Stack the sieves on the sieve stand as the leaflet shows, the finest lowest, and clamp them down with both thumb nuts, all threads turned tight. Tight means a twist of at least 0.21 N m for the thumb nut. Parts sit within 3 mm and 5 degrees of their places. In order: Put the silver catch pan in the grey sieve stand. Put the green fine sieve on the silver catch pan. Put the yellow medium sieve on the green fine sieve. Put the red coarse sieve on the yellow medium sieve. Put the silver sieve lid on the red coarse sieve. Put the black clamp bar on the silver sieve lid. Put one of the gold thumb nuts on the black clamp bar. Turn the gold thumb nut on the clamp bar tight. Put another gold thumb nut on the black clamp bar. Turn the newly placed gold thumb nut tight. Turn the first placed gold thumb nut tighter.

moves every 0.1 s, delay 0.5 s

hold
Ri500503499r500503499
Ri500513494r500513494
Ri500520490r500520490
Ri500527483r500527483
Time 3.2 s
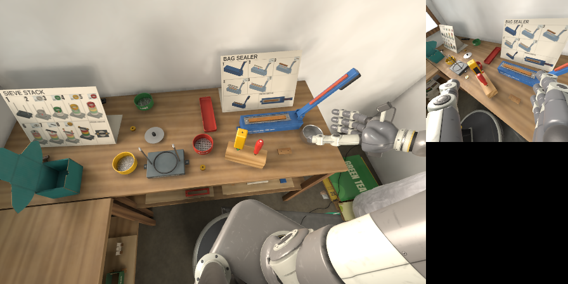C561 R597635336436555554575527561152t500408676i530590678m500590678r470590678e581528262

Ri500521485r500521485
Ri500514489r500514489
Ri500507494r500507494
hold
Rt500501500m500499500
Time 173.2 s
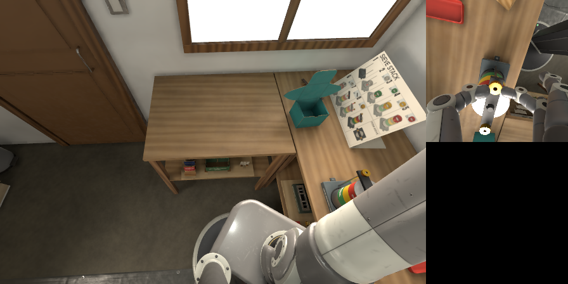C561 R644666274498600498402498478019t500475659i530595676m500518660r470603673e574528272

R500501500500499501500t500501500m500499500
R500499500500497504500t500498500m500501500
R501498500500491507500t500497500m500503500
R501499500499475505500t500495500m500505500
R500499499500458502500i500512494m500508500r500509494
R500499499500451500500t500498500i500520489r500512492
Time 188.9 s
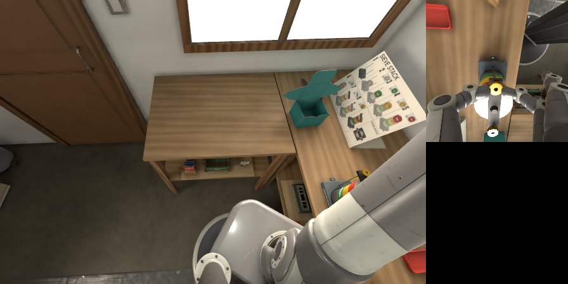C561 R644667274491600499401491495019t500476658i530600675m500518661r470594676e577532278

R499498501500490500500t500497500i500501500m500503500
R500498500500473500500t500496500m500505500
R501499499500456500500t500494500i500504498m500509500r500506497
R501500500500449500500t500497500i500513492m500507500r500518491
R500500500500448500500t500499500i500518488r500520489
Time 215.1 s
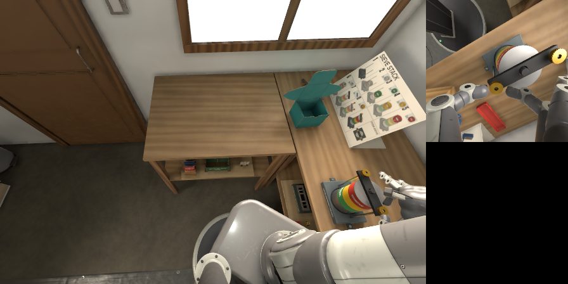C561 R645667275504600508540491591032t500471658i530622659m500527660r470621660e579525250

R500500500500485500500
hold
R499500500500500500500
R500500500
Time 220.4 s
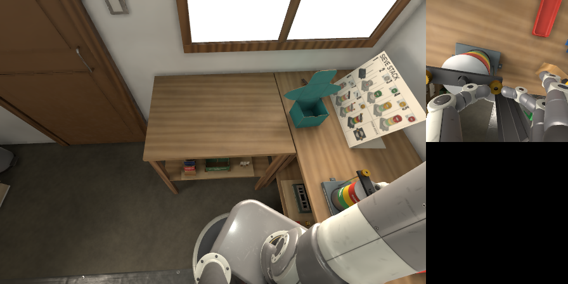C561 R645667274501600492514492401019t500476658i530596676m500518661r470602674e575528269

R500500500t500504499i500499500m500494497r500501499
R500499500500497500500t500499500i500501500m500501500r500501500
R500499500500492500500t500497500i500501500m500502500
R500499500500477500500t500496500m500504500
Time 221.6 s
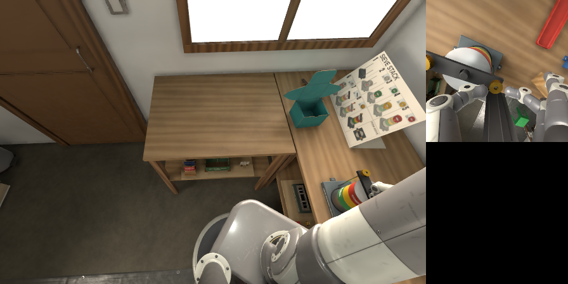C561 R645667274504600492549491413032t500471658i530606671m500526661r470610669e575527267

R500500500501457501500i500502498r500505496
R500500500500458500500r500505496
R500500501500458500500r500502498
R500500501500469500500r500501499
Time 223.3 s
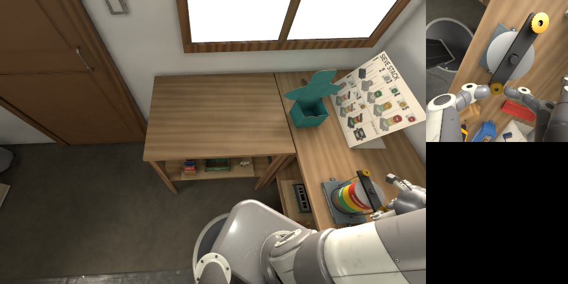C561 R645668275508600505586491551024t500475658i530624657m500522660r470622659e577525253

R500500499500538500500t500504499i500495505m500493497r500499500
R500500500500540500500t500504498i500494505m500492496r500499500
R500500500500541500500t500505498i500497502m500491496r500501499
R500500500500540500500i500499501m500490496
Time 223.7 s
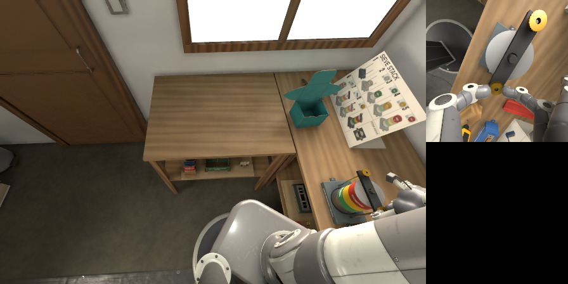C561 R645667275508600504589491544019t500476659i530624657m500519661r470622659e577525254

R500500500500538500500i500497502m500489495r500503497
R500501500499536500500
R500501500499533500500t500507497i500497502m500488494r500503498
R500501500500528499500t500508497i500496503m500487494
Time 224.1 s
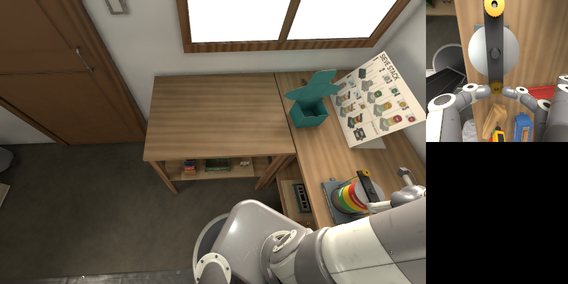C561 R645668274508600499599491490019t500476658i530620661m500519660r470616664e576525258

R500501500500524499500
R500501500500518500500t500509496i500495503m500485492r500501499
R500501500500512500500
R500501500500506500500t500509496i500497502m500484491
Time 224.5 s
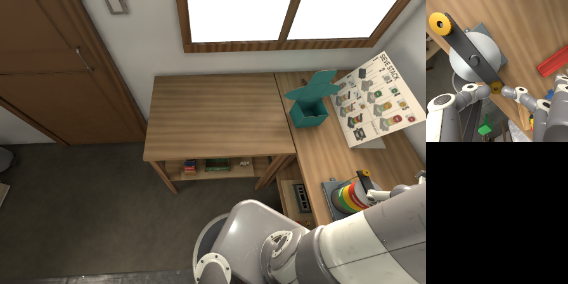C561 R645668274506600495577492436019t500476658i530615665m500519661r470613666e575526263

hold
Rt500510495i500497502m500482490r500502498
hold
R500501500500502500500t500511495i500497501m500481489r500502498
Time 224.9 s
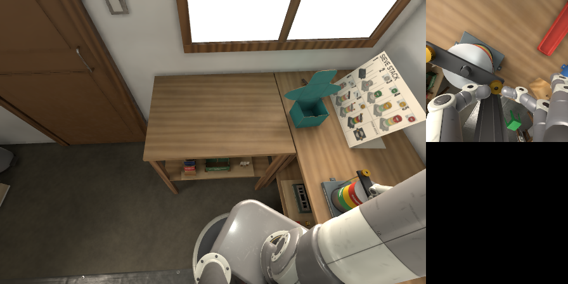C561 R645667274504600493548491413019t500476658i530611667m500519661r470616665e575527267

R500501500500512500500
R500501500499523500500t500512494i500498501m500480488r500504497
R500501500499532500500
R500501500500538500500t500513493i500497502m500478486r500504497
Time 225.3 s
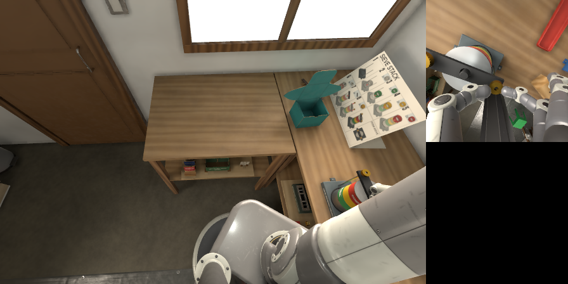C561 R645668274504600492544491410019t500476658i530608670m500519661r470611668e575527267

R500501500500541500500
R500501499500540500500t500514493i500497502m500477485r500503498
R500501499500535500500
R500501499500529500500t500515492i500497501m500475484r500502498
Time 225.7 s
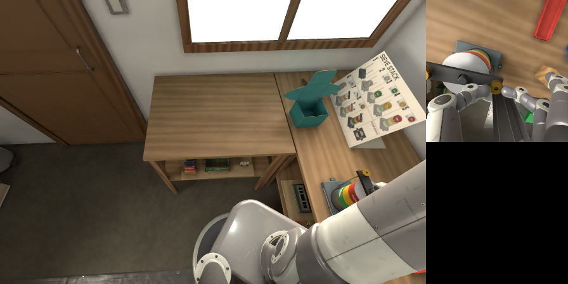C561 R645667274502600491521491403019t500476658i530605671m500519661r470608670e575528269

R501501499499517500500
Rt500516491i500497501m500474483
hold
Ri500498501m500473482r500504497
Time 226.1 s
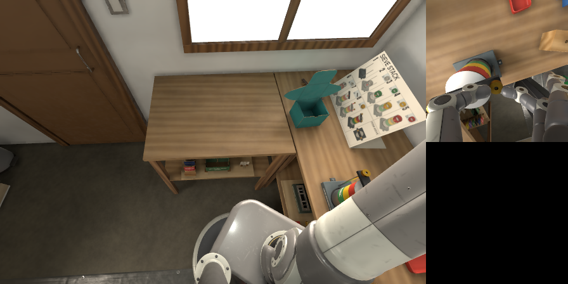C561 R644667274497600492469492405019t500476658i530602673m500519661r470608670e575530275

R500501499500502500500
R500501499500510500500t500517491i500497502r500504497
R499501500500520500500
R499501500500529500500e501504507
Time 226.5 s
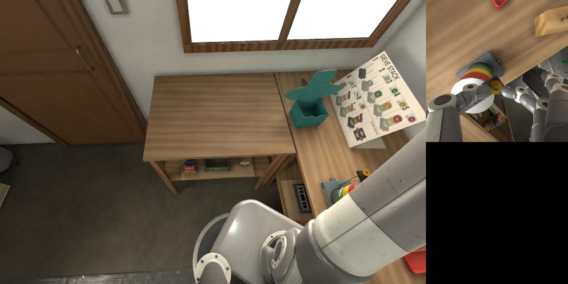C561 R645667274495600493444491418019t500476658i530599674m500519661r470605672e576531278

R500501499500535500500
R500501499500537501500
R500501499500536501500
R500501499499532500500
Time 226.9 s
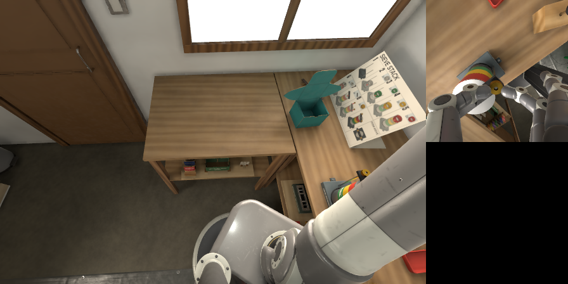C561 R645667274495600493439492421019t500476658i530597675m500518661r470603673e576532278

R500501499499526500500
R499501499500515501500
R499501499
hold
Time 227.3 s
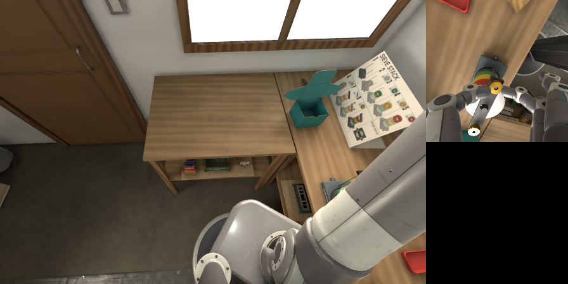C561 R644667274492600497409492459018t500476658i530595676m500518661r470602674e575533282

R499501499500501500500
hold
Rt500513493m500478486r500505497
Rt500505498m500492496r500502499
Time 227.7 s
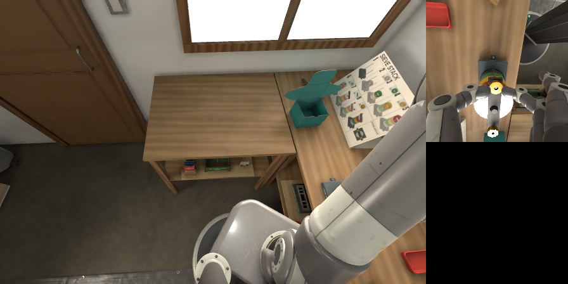C561 R644667274491600500401491494019t500476659i530595676m500519661r470602674e575535286

R499500499t500499500m500501500r500500501
R499500499500498500500t500498500m500502500r500499501
R499499499500491500500t500496500m500504500
R500499500500474500500t500495500m500505500
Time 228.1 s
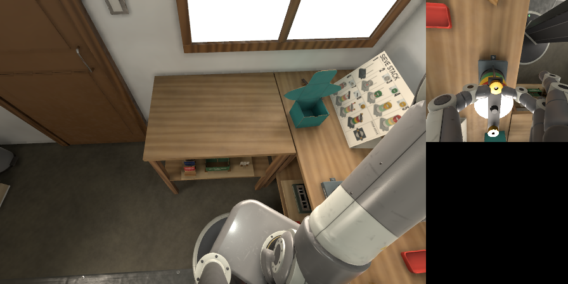C561 R644667274492600500401492494019t500476659i530595676m500519661r470602674e575535286

R501499500500457500500t500495499i500514492m500507499r500511493
R501499499500450500500t500498499i500517491r500516489
R500500499500449500500i500519488r500512492
R499500500500449500500i500516489r500506495
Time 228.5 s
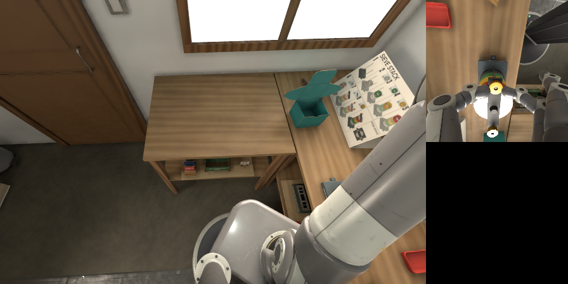C561 R644667274492600499401492491021t500475659i530595676m500519661r470602674e575535286

R500500500500449500500t500501500i500512490r500506495
R500500500500450500500i500508493r500508493
R500500500500450500500r500507494
R501500500500449500500i500503497
